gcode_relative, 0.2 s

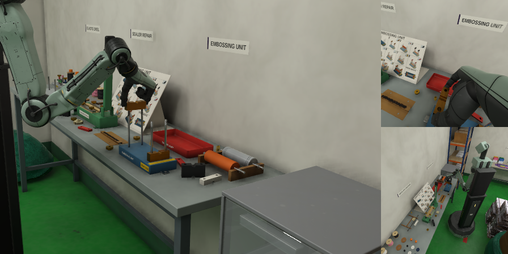R 369 301 211, -36 21 -91, 51 86 0, 49, tips 21 10 149, 20 102 150, 8 54 76, -14 52 68. Base. Camera 1187 -993 534, -40 88 -26, 91 42 3

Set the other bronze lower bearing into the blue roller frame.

G91 G1 X-0.2 Y-1.1 Z-4.4 A0.0 B0.0 C0.0 S33.6
